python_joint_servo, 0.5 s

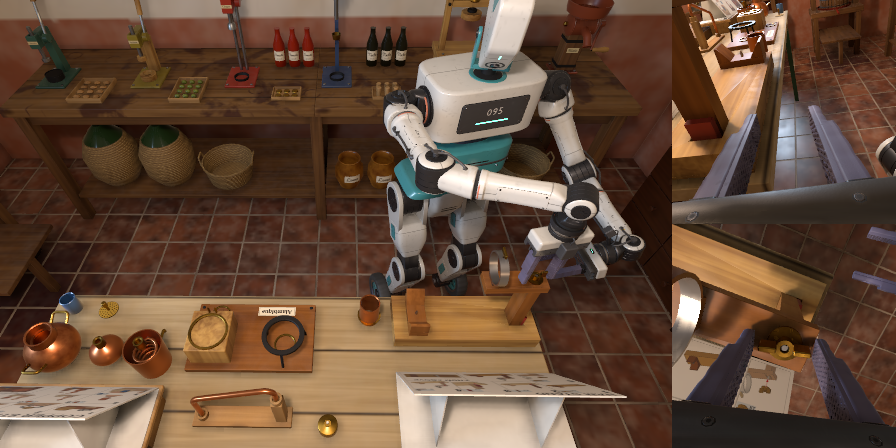R joints 96 9 -88 62 -86 96 -124, 553 -45 256, 0 0 -100, 6 100 0, 62. L joints 27 23 -20 68 -77 92 87, 450 78 105, -18 -95 -27, -98 19 -3, 52. Torso joints 383. Base. Camera 1001 -664 1113, -65 16 -75, 25 97 -1
right.servo_j([1.683, 0.165, -1.530, 1.085, -1.502, 1.669, -2.156])
right.gripper.move(0.062)
left.servo_j([0.476, 0.402, -0.352, 1.184, -1.340, 1.603, 1.510])
left.gripper.move(0.052)
torso.move(0.383)
base.move(0.000, 0.000, 0.000)

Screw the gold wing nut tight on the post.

right.servo_j([1.683, 0.165, -1.530, 1.085, -1.502, 1.669, -2.140])
right.gripper.move(0.041)
